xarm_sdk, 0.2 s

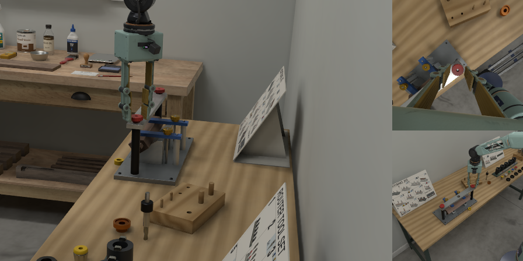R 707 -235 1062, 0 0 -100, -94 -34 0, 49. Camera 386 -1909 1558, 28 91 -30, 96 -27 6
arm.set_servo_cartesian([706.9, -234.5, 1062.1, 179.9, -0.2, -70.3])
arm.set_gripper_position(236)

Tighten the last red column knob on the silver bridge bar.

arm.set_servo_cartesian([707.0, -234.7, 1062.0, 179.9, -0.2, -50.9])
